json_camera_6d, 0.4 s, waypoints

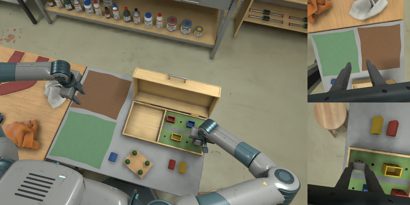R 244 220 1206, -1 40 92, -97 -24 10, 37. L -376 -25 1114, 0 40 92, 25 -89 39, 49. Base. Camera 1265, 0 -40 -92
{"right": {"position": [0.244, 0.220, 1.206], "rotation": [-0.261, 0.884, -0.389, -0.965, -0.243, 0.096], "gripper": 0.037}, "left": {"position": [-0.376, -0.025, 1.114], "rotation": [-0.969, -0.228, 0.100, 0.249, -0.888, 0.386], "gripper": 0.049}, "base": [0.000, 0.000, 0.000]}

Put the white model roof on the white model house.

{"right": {"position": [0.244, 0.222, 1.209], "rotation": [-0.261, 0.884, -0.388, -0.965, -0.242, 0.096], "gripper": 0.032}, "left": {"position": [-0.376, -0.025, 1.114], "rotation": [-0.969, -0.228, 0.100, 0.249, -0.888, 0.386], "gripper": 0.049}, "base": [0.000, 0.000, 0.000]}
